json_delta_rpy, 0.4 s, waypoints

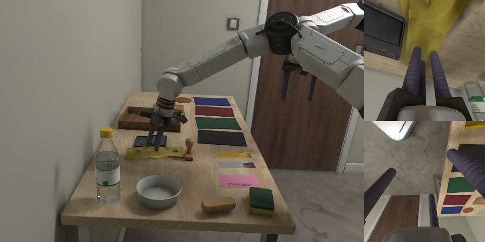R 436 1 212, 0 0 -100, 0 100 0, 116. L 704 469 38, 15 17 -97, -98 15 -12, 25. Camera -96 1147 540, 65 -67 -36, -70 -71 5

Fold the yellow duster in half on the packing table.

{"right": {"position": {"x": -0.6, "y": 0.4, "z": 0.2}, "rotation": {"roll": 0.0, "pitch": -0.1, "yaw": 0.0}}, "left": {"position": {"x": 0.5, "y": 0.8, "z": -24.2}, "rotation": {"roll": 0.3, "pitch": -0.8, "yaw": 0.6}}}
